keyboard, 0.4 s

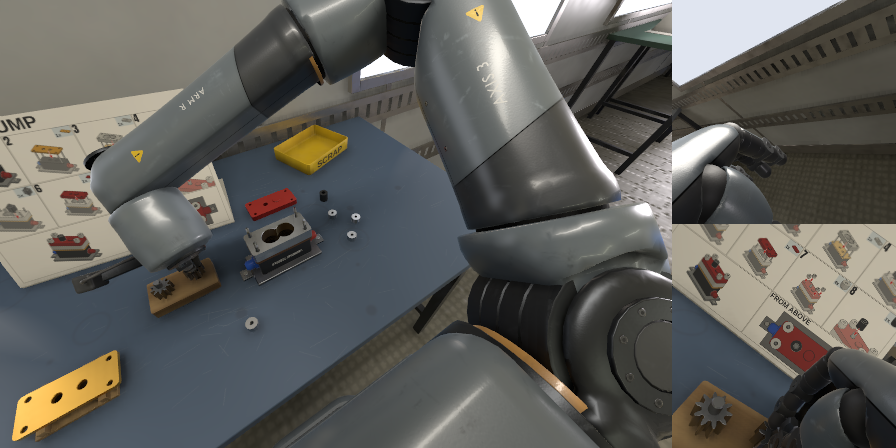R -273 398 256, -10 99 -1, -52 -4 86, 0, tips 16 41 122, 25 59 125, 6 49 122, -14 42 56. L -620 274 -150, -1 100 0, 97 1 -23, 96, tips 17 13 122, 29 -106 123, 6 -107 125, -18 -107 121. Base. Camera 1286, 0 74 67, 100 0 0

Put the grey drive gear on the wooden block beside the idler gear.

R> d1 f9 middle 0 1 2
